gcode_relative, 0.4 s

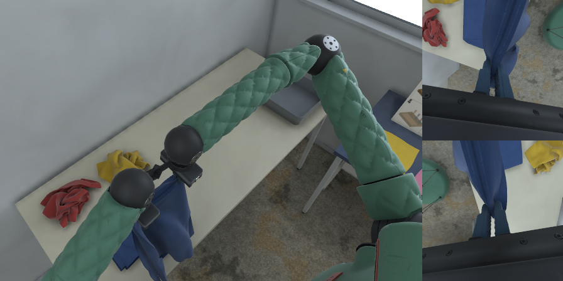R 620 48 491, 21 1 -98, 98 4 21, 8. L 613 195 490, 21 1 -98, -98 -5 -21, 9. Base. Camera 271 263 1219, 42 -41 -81, -71 -71 -1

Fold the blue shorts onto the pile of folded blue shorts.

T1 G91 G1 X0.0 Y0.0 Z0.0 A0.0 B0.0 C0.0 S6.3
T2 G91 G1 X0.0 Y0.0 Z0.0 A0.0 B0.0 C0.0 S5.3
